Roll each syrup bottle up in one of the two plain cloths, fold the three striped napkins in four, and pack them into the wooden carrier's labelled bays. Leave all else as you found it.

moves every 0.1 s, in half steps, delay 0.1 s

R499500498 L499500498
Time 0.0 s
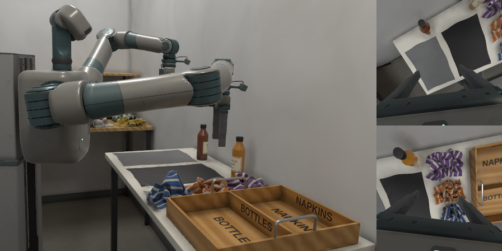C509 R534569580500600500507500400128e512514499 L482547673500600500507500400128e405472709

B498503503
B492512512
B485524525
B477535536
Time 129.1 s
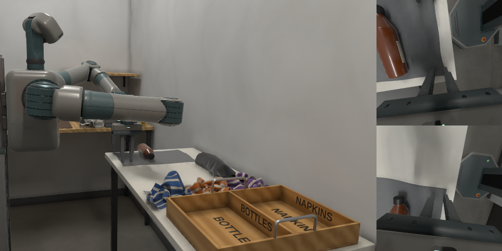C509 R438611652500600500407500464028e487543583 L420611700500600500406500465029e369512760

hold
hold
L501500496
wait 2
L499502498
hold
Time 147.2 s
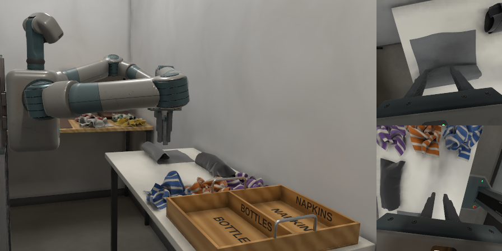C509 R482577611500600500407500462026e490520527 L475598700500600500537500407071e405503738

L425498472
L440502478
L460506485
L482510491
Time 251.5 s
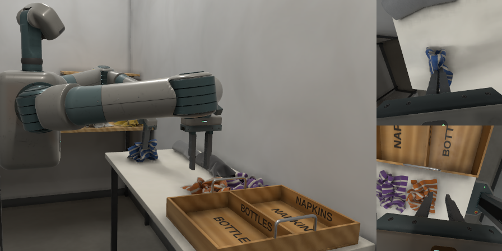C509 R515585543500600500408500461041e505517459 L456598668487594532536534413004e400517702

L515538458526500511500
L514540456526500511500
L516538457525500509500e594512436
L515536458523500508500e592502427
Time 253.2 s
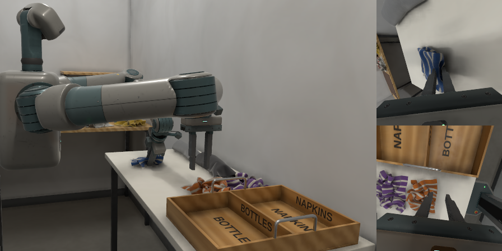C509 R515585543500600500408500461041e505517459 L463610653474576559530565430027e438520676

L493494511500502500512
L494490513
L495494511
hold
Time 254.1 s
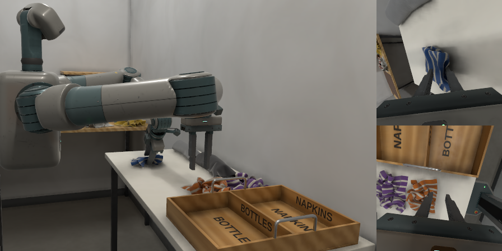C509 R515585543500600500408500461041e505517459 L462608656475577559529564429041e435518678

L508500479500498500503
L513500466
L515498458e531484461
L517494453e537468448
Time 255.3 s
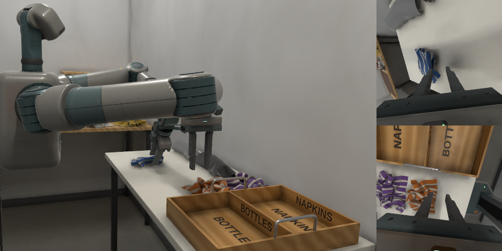C509 R515585543500600500408500461041e505518459 L470602636476580556531560427044e446513664

L516468463472500488500
L514472471474500489500
L510478478478500490500
L506486487
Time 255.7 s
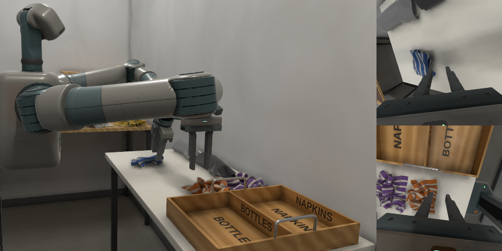C509 R515585543500600500408500461041e505518459 L474596630482589542535545418044e441509669

hold
hold
hold
L498502499
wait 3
L498502499
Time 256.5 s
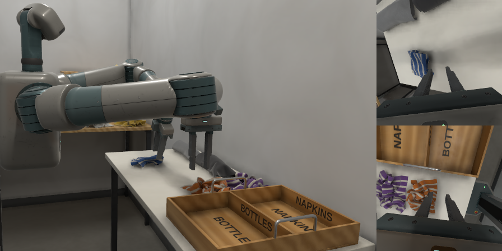C509 R515585543500600500408500461041e505518459 L474595629484590539535543417044e440509669

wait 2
R500502500 L502500494498508499500
L507498489496514501500
R502504499500498500500 L513494483493522502500
R502504499500496500500 L516492477493526504500
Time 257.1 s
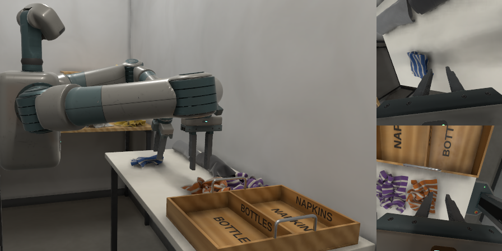C509 R515585543500600500408500461041e505518459 L475595627486591539529541414044e440509669

R504506499500494500500 L520492472491532504500e507492487
R506506500500494500500 L523492469491534504500
R507508498500494500500 L523490467489538503500
R507508498500494500500 L526490463488540505500
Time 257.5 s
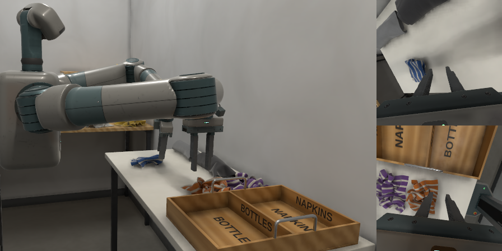C509 R517586543500600500409500458041e505518459 L479593622491593536511537408044e442508667

R509508498500494500500 L527492462488544505500
R508508500501494498500 L529492460488544505500
R508510500501494498500 L530492458488544505500
R506510500500494500500 L528494458488544505500
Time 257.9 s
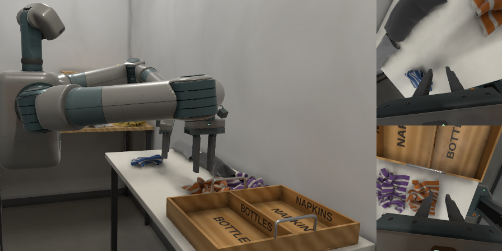C509 R518587543500600500411500455041e505519459 L485592616496595531485530406044e443508665

R509510498500494500500 L528496458488542505500
R509510498500494500500 L525498459488542505500
R509510498498494499500 L527500460489540503500
R507510498498494499500 L525500459489540503500
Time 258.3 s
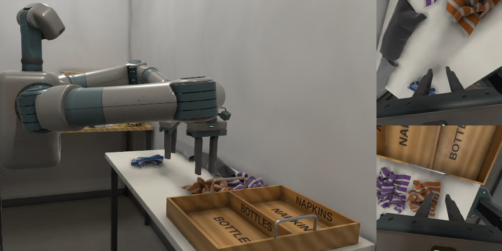C509 R520589542500600500412500452041e505520459 L489591609499597526464524410044e445509663

R506510500500494500500 L525502459489540503500
R508510500500492500500 L526504457488542505500e512512487
R508510500501492498500 L526506455486542505500e512514485
R511512499501492498500e501500502 L529508454486544505500e512516485
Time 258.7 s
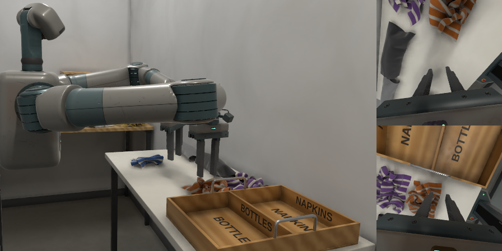C509 R522591542500600500415500448041e506521459 L494591601502598518440515421044e448512660

R511512499500494500500 L529510454486544505500
R511512499500494500500 L527510453486546505500
R508512500500494500500 L527512453488544505500
R508514500500494500500 L526514455488542505500
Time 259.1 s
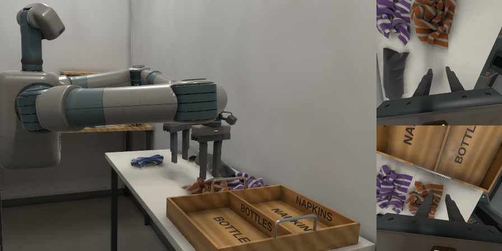C509 R524593542500600500417500445041e506522460 L500593594502600509421507439044e451516657

R508516500500494500500 L524514455489538503500
R509518498500494500500 L524514457489536503500
R508518500 L523516461491532502500
R508518500501496498500 L522516464493526502500
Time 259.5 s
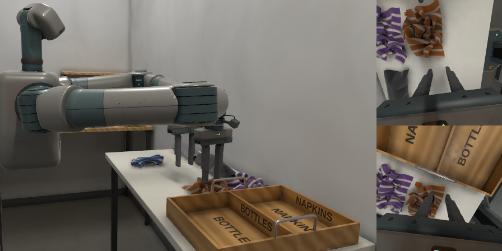C509 R526595542499600500419500442041e506523460 L504595586501600503409502458044e454521653

R508520500 L517520467495520503500
R506522500 L515522473496514501500
R506532500 L514530477
R504540499 L513540481
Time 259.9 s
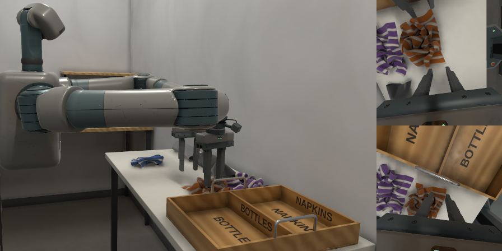C509 R527599542500600500419500441041e506525460 L508599581500600500406500467044e456524648

R502544499 L510546484e509522482
R502542499 L509546488
R500530500 L504532493
hold
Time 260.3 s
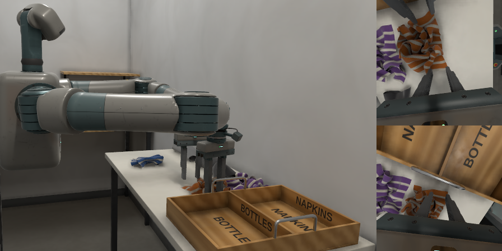C509 R528606542500600500419500441041e507529460 L510606579500600500406500467044e458528646

hold
hold
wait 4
L499498502
hold
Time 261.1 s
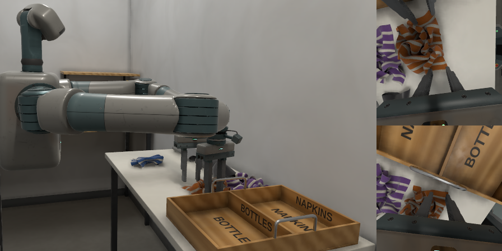C509 R528607542500600500419500441041e507529460 L510607579500600500406500467044e458528645

hold
hold
R498506499 L498506499
R500510500 L498512499
R500518500500498500500 L498518499
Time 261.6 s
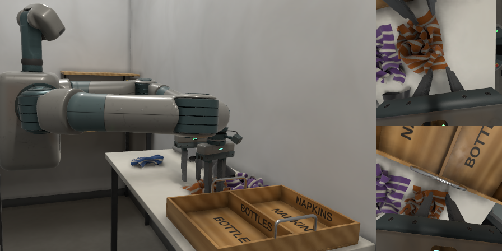C509 R528607542500600500419500441041e507530460 L510607579500600500406500467044e458529645

R500522500 L498522501
R500524500 L498524501
R500524500 L498524501
R500520500 L498522501
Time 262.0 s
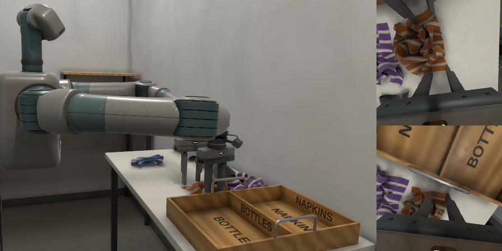C509 R528611542500600500420500440041e507532461 L510611579500600500406500467044e458531645

R498516499 L498518501
Re502498507
R498504501
L498502499
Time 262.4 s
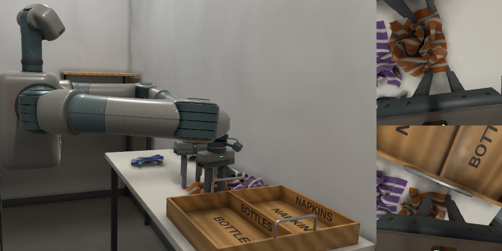C509 R528613542500600500420500440041e507532461 L510613579500600500406500467044e458533645

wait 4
R498504499 L498504501
R498506499 L498506501
R498508499
L498506499
L498508499
hold
hold
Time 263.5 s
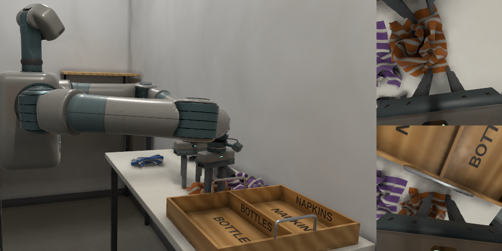C509 R528613542500600500420500440041e507533461 L510613579501600500406501467044e458533645

L498508501499500502496
L499508502
R498508499500500500496 L499508502499500502496
R499508502 L501506502
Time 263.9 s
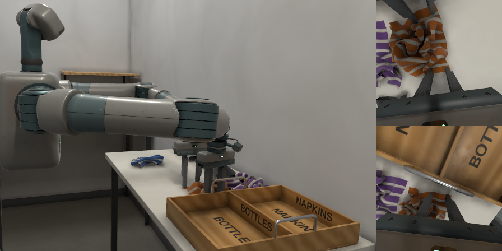C509 R528613542500600500420500440041e507533461 L510613579501600500406501467036e458533645

R501508502500500500490 L501508502499500502496
R503508503500500500490 L503508503
R503508503500500500490 L503508503499500502497
R503508503500500500497 L505506503
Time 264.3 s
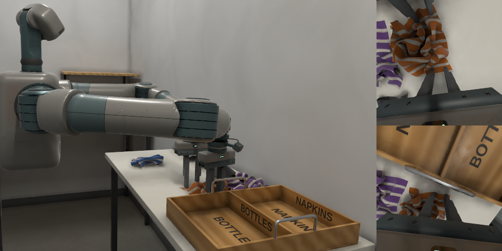C509 R529613542499600500420499440031e507533462 L511613579501600500406501467028e458533645

R503506503501500498493 L503508503500500500496
R505508503 L504508501
R505508503501500498497 L504508501500500500496
R505508503 L505508503
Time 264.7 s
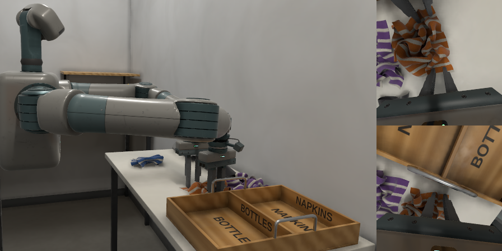C509 R530613543500600500420500440021e507533462 L512613580501600500406501467020e458533645

R503506503500500500495 L503508503499500502497
R503508505 L503508503
R503508505500500500496 L503508503499500502496
R503508505 L503508503
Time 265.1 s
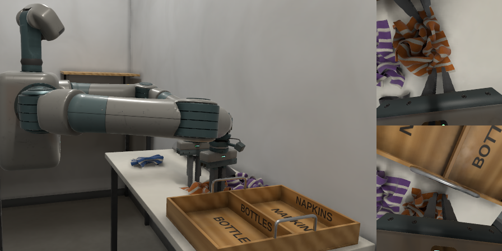C509 R531613543500600500420500440013e507533463 L512613580501600500406501467013e458533644

R503506503500500500494 L503508503500500500494
R505508505500500500494 L507508504500500500494
R507508506 L507508504500500500495
L507508504
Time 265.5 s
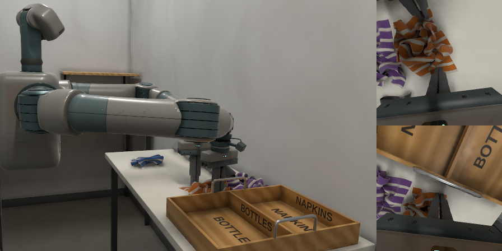C509 R531613544499600500420499440004e508533464 L514613580501600500406501467000e458533644

R503508503
hold
hold
hold
L500500500501498498510
